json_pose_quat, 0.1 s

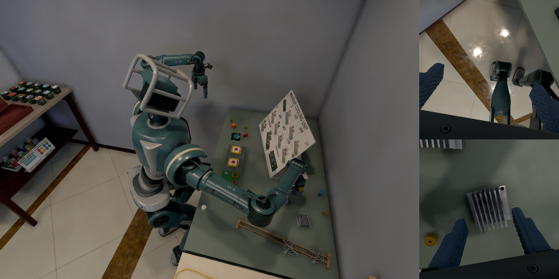R 454 -423 57, -1 0 -100, -94 34 0, 57. L 385 288 280, 0 0 -100, 0 -100 0, 110. Base. Camera -154 -761 1011, 35 63 -69, 86 -51 -2
{"right": {"position": [0.454, -0.423, 0.057], "rotation": [0.004, 0.573, -0.819, 0.000], "gripper": 0.057}, "left": {"position": [0.385, 0.288, 0.280], "rotation": [0.000, -1.000, 0.000, -0.001], "gripper": 0.110}, "base": [0.000, 0.000, 0.000]}

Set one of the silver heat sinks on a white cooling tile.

{"right": {"position": [0.454, -0.425, 0.053], "rotation": [0.003, 0.573, -0.819, 0.001]}}
